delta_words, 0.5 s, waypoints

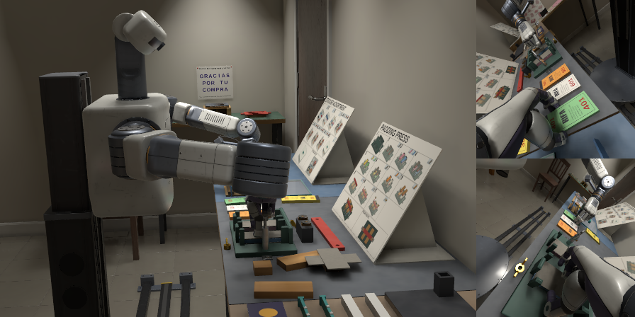R 28 493 1408, -1 100 0, -7 0 100, 34, tips 15 13 109, 15 81 111, 6 44 73, -10 41 63, -22 40 57. L 27 510 1790, 0 100 0, -16 0 99, 45, tips 15 -16 124, 24 -77 125, 7 -77 125, -10 -40 62, -21 -40 56. Base. Camera 1328, -1 21 98, 100 3 0

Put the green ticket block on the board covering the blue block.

R right 13 up 63 near 12 cw 14 close 1t500500500i500500500m500500501r500500502l500500501 L right 5 up 71 near 44 cw 1 close 15t501484498i499509499m499508499r500499495l500499496 B500500500
